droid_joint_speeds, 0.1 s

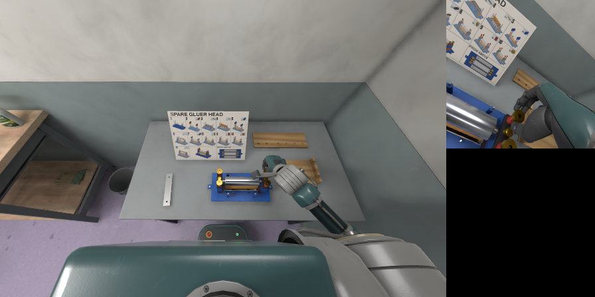R joints -17 44 -18 131 7 -68 47, 368 -198 166, 0 1 -100, 100 -7 0, 19, tips 15 28 125, 24 62 126, 6 64 125, -10 41 60, -21 40 54. Torso joints 891. Base. Head 0 60. Camera 117 -5 796, 51 0 -86, 0 -100 0

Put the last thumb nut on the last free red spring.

[0.25, -1.06, -0.06, -0.14, -1.16, -1.29, 0.86, 0.82, 0.002, -0.022, 0.004, 0.000, 0.000, 0.000, 0.000, 0.000, 0.000, 0.000, 0.007, -0.010, 0.000, 0.000, 0.000, 0.000, 0.000, 0.000, 0.00, 0.00, 0.00]
